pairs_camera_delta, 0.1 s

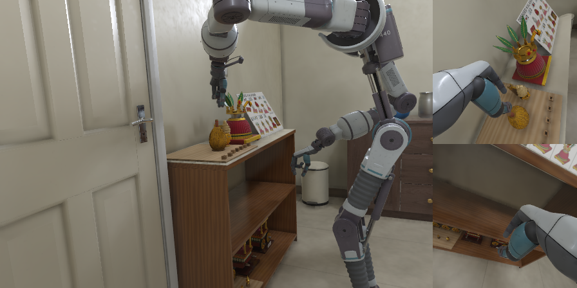R 474 165 1878, -11 99 7, -79 -13 60, 15, tips 21 33 153, 23 82 155, 9 54 93. L 20 -198 1589, 8 99 12, 29 9 -95, 14, tips 22 -34 153, 23 -82 155, 9 -54 92. Base. Camera 1119, -6 -98 -16

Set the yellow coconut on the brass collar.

R: position x=-1 y=+0 z=+0 rotation rx=+0.1 ry=+0.0 rz=+0.0 grip=+1 thumb thumb_x=+0 thumb_y=+1 thumb_z=-1 index index_x=+0 index_y=+0 index_z=-1 middle middle_x=+0 middle_y=+0 middle_z=+0 | L: position x=-7 y=+17 z=-8 rotation rx=-0.3 ry=-16.7 rz=-1.4 grip=+1 thumb thumb_x=+0 thumb_y=+0 thumb_z=+0 index index_x=+0 index_y=+0 index_z=+0 middle middle_x=+0 middle_y=+0 middle_z=+0 | base forward=+0 left=+0 turn_left=+0.0
